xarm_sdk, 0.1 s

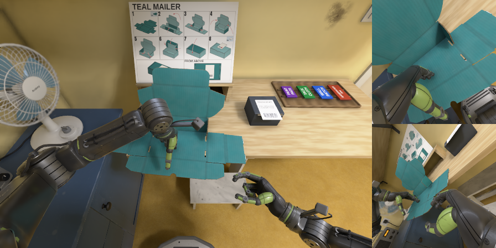R 302 -167 874, 10 100 -1, 99 -10 -13, 45, tips 15 17 124, 24 77 125, 6 77 125, -10 40 66, -21 39 59. L 406 52 898, -38 3 -92, -92 8 38, 96, tips 15 12 123, 21 -102 126, 4 -100 126, -13 -107 121, -28 -105 102. Base. Head 0 49. Camera 100 -2 1410, 66 0 -75, 0 -100 0
right.set_servo_cartesian([302.1, -167.4, 874.2, -94.7, -82.5, -0.9])
right.set_gripper_position(396)
right.move_thumb(15.1, 17.0, 124.0)
right.move_index(23.9, 76.7, 125.5)
right.move_middle(6.4, 76.7, 125.0)
right.move_ring(-9.7, 40.1, 65.9)
right.move_little(-21.0, 39.1, 59.5)
left.set_servo_cartesian([406.0, 51.6, 897.5, 157.5, -0.2, -95.2])
left.set_gripper_position(850)
left.move_thumb(15.1, 12.1, 122.9)
left.move_index(21.0, -101.5, 125.5)
left.move_middle(3.8, -99.6, 125.8)
left.move_ring(-12.7, -106.6, 121.3)
left.move_little(-27.8, -104.7, 101.8)
base.move(0.0, 0.0, 0.0)
head.move(0.1, 48.7)

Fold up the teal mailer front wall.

right.set_servo_cartesian([301.9, -140.4, 849.6, -60.9, -80.9, -34.8])
right.move_thumb(15.3, 16.9, 123.9)
right.move_index(24.1, 77.4, 124.7)
right.move_ring(-9.7, 40.1, 65.1)
right.move_little(-21.6, 39.1, 59.6)
left.set_servo_cartesian([402.5, 52.6, 893.6, 155.7, -0.1, -95.2])
left.move_thumb(15.1, 12.2, 122.9)
left.move_index(21.2, -106.6, 123.7)
left.move_middle(3.7, -99.8, 126.8)
left.move_ring(-12.6, -106.8, 121.2)
left.move_little(-27.8, -104.8, 101.7)
base.move(0.2, 0.0, 0.0)
